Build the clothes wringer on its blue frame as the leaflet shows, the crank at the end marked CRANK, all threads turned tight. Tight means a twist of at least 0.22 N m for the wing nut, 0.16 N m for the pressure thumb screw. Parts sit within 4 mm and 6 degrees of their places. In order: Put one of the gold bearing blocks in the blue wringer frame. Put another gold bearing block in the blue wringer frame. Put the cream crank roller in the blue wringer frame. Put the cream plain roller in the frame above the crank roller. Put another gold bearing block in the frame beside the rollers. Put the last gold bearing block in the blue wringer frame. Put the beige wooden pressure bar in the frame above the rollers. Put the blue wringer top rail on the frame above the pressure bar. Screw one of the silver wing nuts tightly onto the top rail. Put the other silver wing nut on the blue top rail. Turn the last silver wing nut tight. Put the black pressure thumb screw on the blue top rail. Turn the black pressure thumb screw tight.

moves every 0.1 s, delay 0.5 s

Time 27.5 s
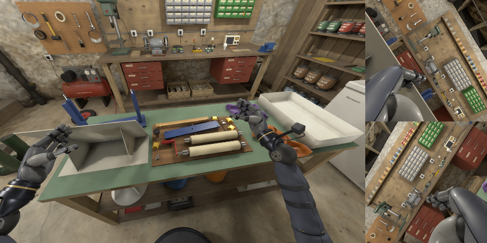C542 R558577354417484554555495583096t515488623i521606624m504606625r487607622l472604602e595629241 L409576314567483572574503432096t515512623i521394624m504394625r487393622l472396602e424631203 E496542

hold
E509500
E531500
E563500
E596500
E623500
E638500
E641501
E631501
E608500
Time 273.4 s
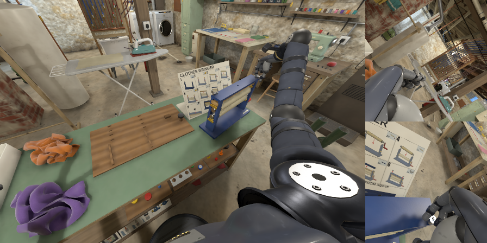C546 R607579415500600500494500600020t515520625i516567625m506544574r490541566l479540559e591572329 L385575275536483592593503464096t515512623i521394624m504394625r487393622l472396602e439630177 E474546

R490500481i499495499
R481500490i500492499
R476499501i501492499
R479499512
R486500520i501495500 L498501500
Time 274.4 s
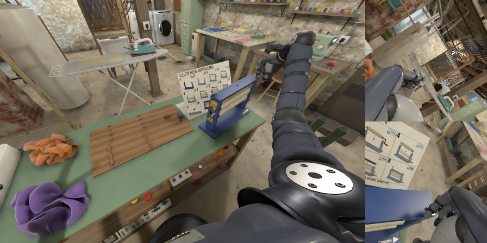C546 R607580412500600500494500600021t515520625i515569624m506544574r490541566l479540559e592576327 L385574275536483592593503464096t515512623i521394624m504394625r487393622l472396602e439630177 E474546

Ri499502500
R503499498i499499499 L501500501
hold
R500500499i499496499 L500499499
hold
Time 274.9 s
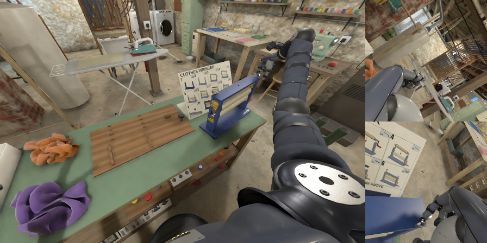C546 R613579415500600500493500600023t515521625i516575626m506544574r490541566l479540559e593569328 L385575275536483592593503464096t515512623i521394624m504394625r487393622l472396602e439629176 E474546

R500499499i499495500 L500500499
Ri500494500
hold
Ri500494499
Ri500494499
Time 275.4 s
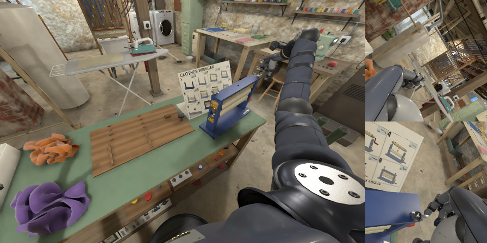C546 R614579415500600500493500600025t515520625i515577625m506544574r490541566l479540559e593569327 L385574275536483592593503464096t515512623i521394624m504394625r487393622l472396602e439629176 E474546

Ri500493499
hold
hold
R502500495i501494499
R504500492
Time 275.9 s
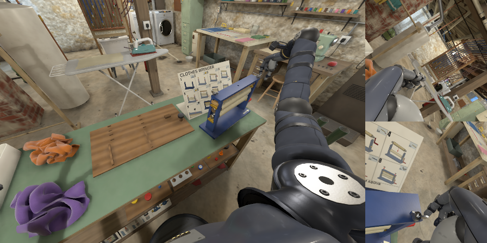C546 R614579415500600500493500600024t515520625i515575626m506544574r490541566l479540559e593569328 L385575275536483592593503464096t515512623i521394624m504394625r487393622l472396602e439629176 E474546

R504499492
R502499492i501493499
R500499492
R498500491500503500500i500491499
R494500492500510500500i501489499
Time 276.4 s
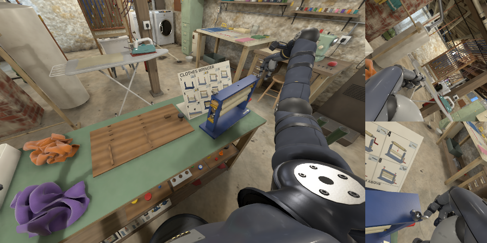C546 R614579414500600500493500600023t515520625i515574625m506544574r490541566l479540559e594570327 L385575275536483592593503464096t515512623i521394624m504394625r487393622l472396602e439629176 E474546

R491499492499516500500
R489499493499519500500i502486499
R487500494499520500500i502484498
R485500495499520501500i503481498
R484500496499519501500i503479497
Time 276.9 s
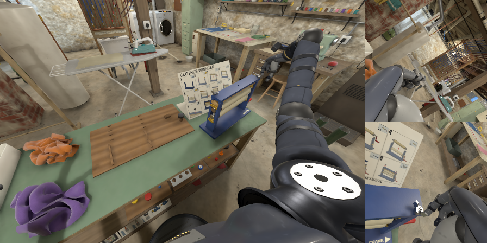C546 R614579411500600501497499600026t515520625i514578626m506544574r490541566l479540559e595575324 L385574275536483592593503464096t515512623i521394624m504394625r487393622l472396602e439629176 E474546

R482500497499515500500i504476497
R482500497499510500500i505474496
R484500498i505472495
R486500498499500501500i505469495 L497501497
R486500498i506467494
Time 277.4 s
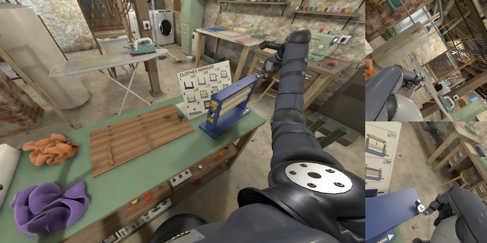C546 R610579409500600501533499594028t515520625i513583626m506544574r490541566l479540559e591580325 L384574275536483592593503464096t515512623i521394624m504394625r487393622l472396602e438629176 E474546

Ri506466493
Ri506464492
Ri507463491
Ri507462491
Ri507461490
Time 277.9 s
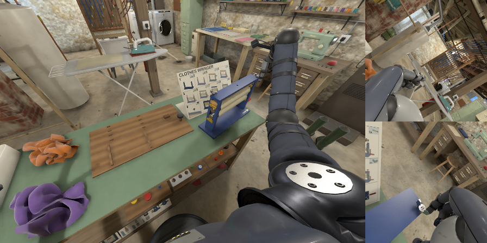C546 R607579410501600501547499588028t515520625i512584626m506544574r490541566l479540559e588580326 L384574274536483592593503464096t515512623i521394624m504394625r487393622l472396602e438629175 E474546

hold
R485499497 L495502499
hold
R484499497
R481499496
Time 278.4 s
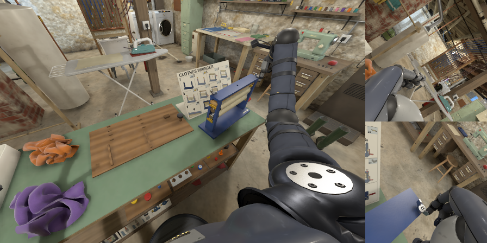C546 R607579410501600501548499588027t515520625i513582625m506544574r490541566l479540559e588580326 L384574274536483592593503464096t515512623i521394624m504394625r487393622l472396602e437629175 E474546

R479500496
L495502498
hold
hold
hold
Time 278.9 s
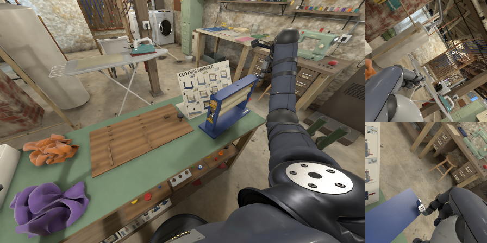C546 R607579409501600500548499588027t515520625i514581626m506544574r490541566l479540559e588580326 L384574275536483592593503464096t515512623i521394624m504394625r487393622l472396602e437629176 E474546

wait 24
Ri507462490
hold
hold
hold
hold
R479500499
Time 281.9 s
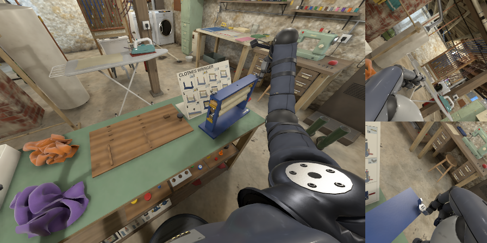C546 R606579409501600501548499587027t515520625i514581626m506544574r490541566l479540559e587581326 L384574275536483592593504464096t515512623i521394624m504394625r487393622l472396602e437629176 E474546

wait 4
Ri503462490
hold
hold
R481499498
hold
R482499497i507462490
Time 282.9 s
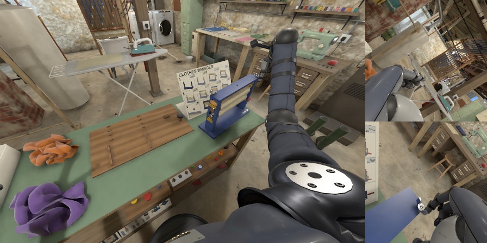C546 R606579409501600501549499587027t515520625i516581626m506544574r490541566l479540559e587581326 L384574275536483592593504464096t515512623i521394624m504394625r487393622l472396602e437629176 E474546

hold
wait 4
R492499501
R502498504
R503491504
R500482501t500495500i503476492
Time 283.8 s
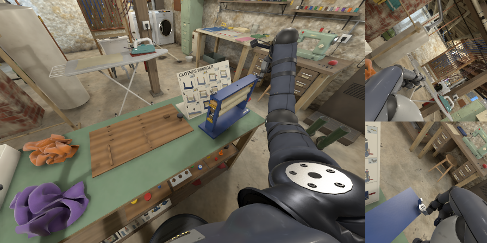C546 R606579409501600500548499587027t515520625i514582626m506544574r490541566l479540559e587581326 L384574275536483592593504464096t515512623i521394624m504394625r487393622l472396602e437629176 E474546

R486472498503496500500t500492500i502485494
R470470494505495499500i502493497 L498501498
R459481495507494498500i497523506
R453495497508493498500i496527507 L501500502
R450503496508493498500i496523504
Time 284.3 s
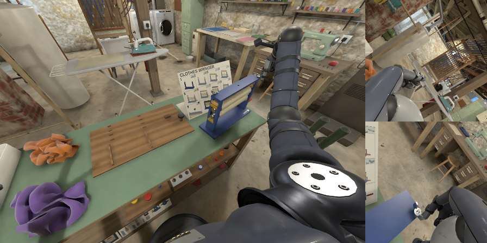C546 R611576411500600499546500589018t515520625i519563624m506544574r490541566l479540559e589576327 L384574275536483592593503464096t515512623i521394624m504394625r487393622l472396602e438629175 E474546

R447504495508492498500i497511501
R446505494508492498500
R446507493507492498500 L499500499
R447511493505492498500 L500500499
R449512492504491498500
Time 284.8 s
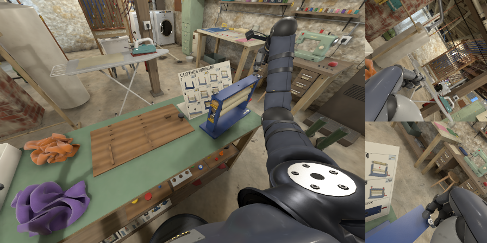C546 R590568410503599513536487592033t515513625i516577626m506544574r490541566l479540559e584583328 L385574275536483592593503464096t515512623i521394624m504394625r487393622l472396602e438630176 E474546

R450512490503491498500
R450513489502491497500
R451515488501491497500
R452517487500491498500
R453518486499491498500
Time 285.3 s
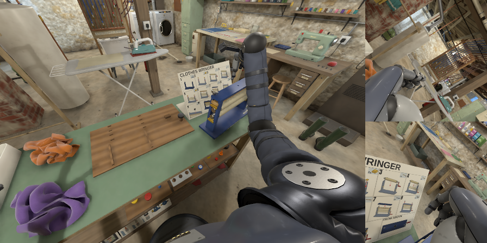C546 R561573406505597525521474594035t515512625i515581626m506544574r490541566l479540559e576595326 L385575275536483592593503464096t515512623i521394624m504394625r487393622l472396602e439629176 E474546

R453520487498491498500
R454523488497492498500
R456525489495493499500
R458528492493495500500
R461532494491496501500
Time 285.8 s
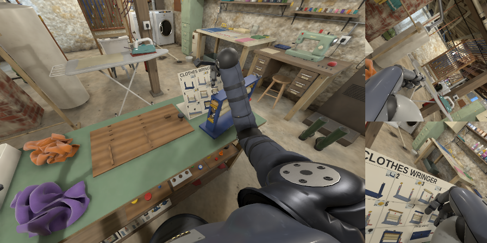C546 R535581400505596528503472596035t515512625i515581626m506544574r490541566l479540559e566602324 L385575275536483592593503464096t515512623i521394624m504394625r487393622l472396602e439629176 E474546

R464537496489498502500
R468540497488499503500
R474542499489500502500
R480542499491500502500 L500499500
R488536499495500501500
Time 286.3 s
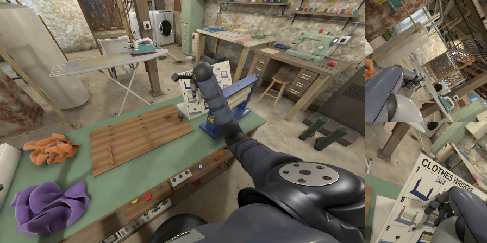C546 R511596394504598518492482598035t515512625i515581626m506544574r490541566l479540559e555607322 L385575275536483592593503464096t515512623i521394624m504394625r487393622l472396602e439629176 E474546

R494527499498500501500
R499514500
hold
hold
hold
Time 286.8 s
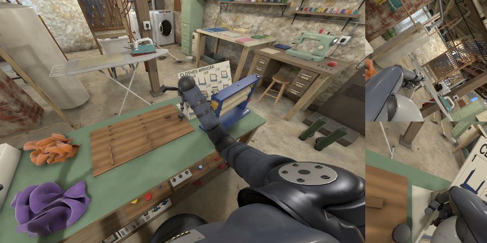C546 R498617393501600500491500600035t515512625i515581626m506544574r490541566l479540559e546612318 L385574275536483592593503464096t515512623i521394624m504394625r487393622l472396602e439629176 E474546

R500500500
hold
R500505500
R500513500
R500519500
R500519500
R500516500t500510500i500492500
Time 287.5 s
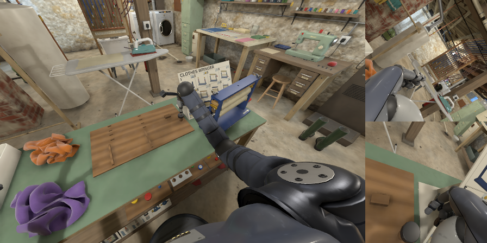C546 R498621393500600500492500600035t515512625i515581626m506544574r490541566l479540559e547613317 L385574275536483592593503464096t515512623i521394624m504394625r487393622l472396602e439629176 E474546

R500514499t500504500i500498500e505503497
R500511499t501509499i501493499m500500499r500500499l500500499
R500505500t500505500i500494500m500499500r500499500l500499500
Rt500504500i500495500
R500500500t500503500i500496500m500500501r500500501
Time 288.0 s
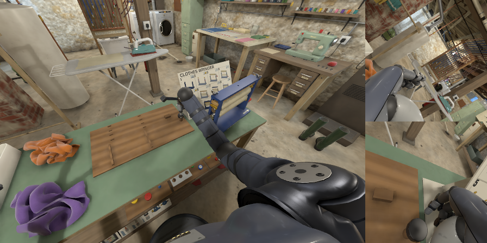C546 R498629393500600500492500600033t515514625i515580626m506544574r490541566l479540559e548616314 L385574275536483592593503464096t515512623i521394624m504394625r487393622l472396602e439629176 E474546

hold
Rt501508498i501491498m500501498r500501498l500501498
Rt501513497i501487497m500500497r500500497l501500497
Ri501486497m500500497l501501497
Rt501514497i502486497m500500497r500500497l501501497
R500498500i502486497m500500497r500500497 L500499500
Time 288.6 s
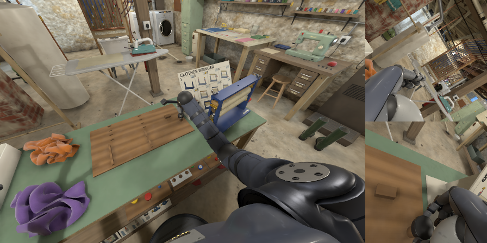C546 R498632393500600500492500600021t515522624i515572625m506544574r490540566l479539559e549617313 L385574275536483592593503464096t515512623i521394624m504394625r487393622l472396602e439630176 E474546

R500493500m500500497l500500498e500493500 L500494500e501494501
R500486500m500500497r500500497l500500498e500485500 L500486500e501486501
R500479500e500480500 L500479499e500480500
R500475500m500500497r500500497l500501498e499478501 L500475499e497479500
R500473500e499477502 L500474500e496479501
R500476500m500500497r499501498l500501498e499478501 L500477500e498479500
